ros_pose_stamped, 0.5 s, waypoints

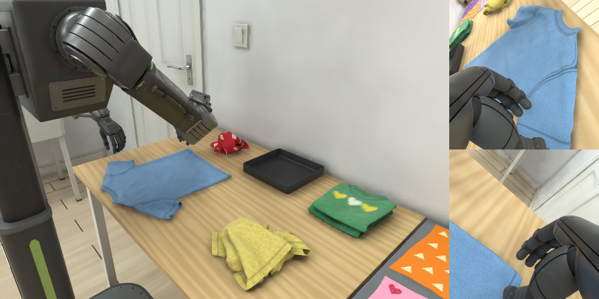R 476 138 825, 0 0 -100, 9 100 0, 32, tips 12 17 104, 18 61 105, 3 62 105, -10 62 102, -23 64 92. L 234 255 826, 0 -1 -100, -19 98 -1, 34, tips 12 -16 104, 18 -63 105, 3 -63 105, -10 -63 102, -23 -64 92. Base. Camera -165 -818 1311, 60 68 -42, 75 -67 -1
right_pose: {position: {x: 0.4760, y: 0.1377, z: 0.8252}, orientation: {x: 0.047, y: 0.999, z: -0.002, w: 0.002}}
right_gripper: {position: 0.0320}
right_thumb: {thumb_x: 0.0120, thumb_y: 0.0170, thumb_z: 0.1043}
right_index: {index_x: 0.0175, index_y: 0.0613, index_z: 0.1054}
right_middle: {middle_x: 0.0031, middle_y: 0.0618, middle_z: 0.1049}
right_ring: {ring_x: -0.0103, ring_y: 0.0617, ring_z: 0.1020}
right_little: {little_x: -0.0232, little_y: 0.0640, little_z: 0.0921}
left_pose: {position: {x: 0.2342, y: 0.2551, z: 0.8261}, orientation: {x: -0.095, y: 0.996, z: -0.003, w: 0.000}}
left_gripper: {position: 0.0342}
left_thumb: {thumb_x: 0.0123, thumb_y: -0.0159, thumb_z: 0.1044}
left_index: {index_x: 0.0177, index_y: -0.0627, index_z: 0.1051}
left_middle: {middle_x: 0.0031, middle_y: -0.0628, middle_z: 0.1052}
left_ring: {ring_x: -0.0103, ring_y: -0.0633, ring_z: 0.1020}
left_little: {little_x: -0.0229, little_y: -0.0642, little_z: 0.0921}
base: {forward: 0.0000, left: 0.0000, turn_left: 0.000}

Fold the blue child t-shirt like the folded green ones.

right_pose: {position: {x: 0.4829, y: 0.1521, z: 0.7741}, orientation: {x: 0.044, y: 0.999, z: -0.027, w: -0.001}}
right_gripper: {position: 0.0319}
right_thumb: {thumb_x: 0.0121, thumb_y: 0.0168, thumb_z: 0.1043}
right_index: {index_x: 0.0175, index_y: 0.0614, index_z: 0.1054}
right_middle: {middle_x: 0.0031, middle_y: 0.0622, middle_z: 0.1049}
right_ring: {ring_x: -0.0102, ring_y: 0.0618, ring_z: 0.1020}
right_little: {little_x: -0.0232, little_y: 0.0642, little_z: 0.0921}
left_pose: {position: {x: 0.2332, y: 0.2511, z: 0.7735}, orientation: {x: -0.087, y: 0.996, z: -0.019, w: 0.002}}
left_gripper: {position: 0.0341}
left_thumb: {thumb_x: 0.0124, thumb_y: -0.0157, thumb_z: 0.1045}
left_index: {index_x: 0.0176, index_y: -0.0622, index_z: 0.1051}
left_middle: {middle_x: 0.0032, middle_y: -0.0621, middle_z: 0.1051}
left_ring: {ring_x: -0.0103, ring_y: -0.0625, ring_z: 0.1019}
left_little: {little_x: -0.0229, little_y: -0.0643, little_z: 0.0921}
